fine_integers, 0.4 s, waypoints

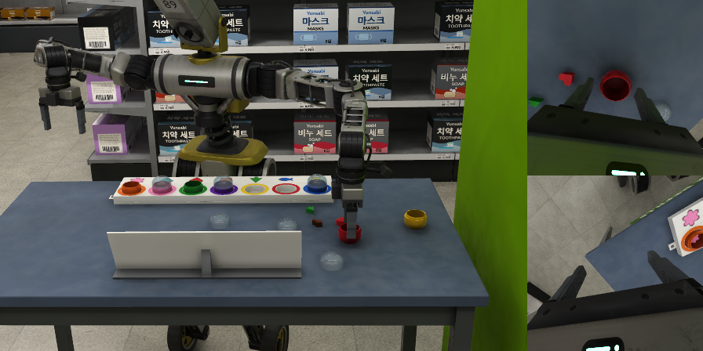R 331 -329 173, 0 0 -100, 4 100 0, 110. L 477 545 41, -1 0 -100, 96 28 -1, 73. Base. Camera 1926 822 779, -88 -30 -38, -31 95 -2
33071,-32942,17297,687,31361,-41,11000,47712,54506,4098,-18766,-25148,62,7344,0,0,0

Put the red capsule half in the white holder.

33036,-32961,17265,660,31353,-36,11000,47741,54511,3388,-18776,-25159,48,7344,-1,-2,0
